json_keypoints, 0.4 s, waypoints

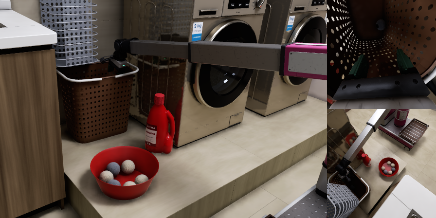R 100 -1335 356, 5 -30 -95, 12 -94 31, 72. Camera 1031 156 965, -60 -68 -42, -77 64 7
{"arm": {"points": [94.2, -1298.4, 470.6, 94.4, -1291.7, 342.3, 105.4, -1378.0, 370.5]}}

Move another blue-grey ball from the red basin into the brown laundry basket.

{"arm": {"points": [105.9, -1250.1, 558.4, 106.5, -1245.8, 430.0, 117.4, -1331.6, 459.8]}}
